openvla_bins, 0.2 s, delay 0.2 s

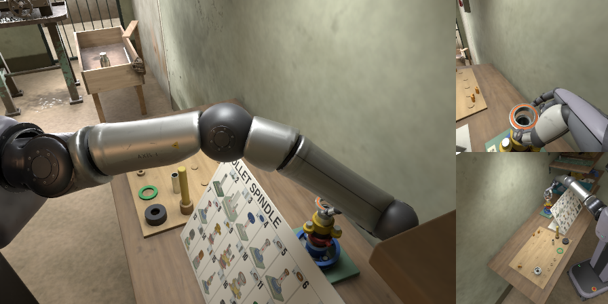R 223 113 704, -49 35 80, 63 -48 60, 31, tips 13 10 104, 12 70 105, 5 38 53, -8 36 47. Base. Camera 730, -1 -78 -62

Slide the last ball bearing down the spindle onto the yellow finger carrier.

128 132 131 128 128 128 50 128 128 128 128 128 128 128 128 128 128 128 128 128 128 128
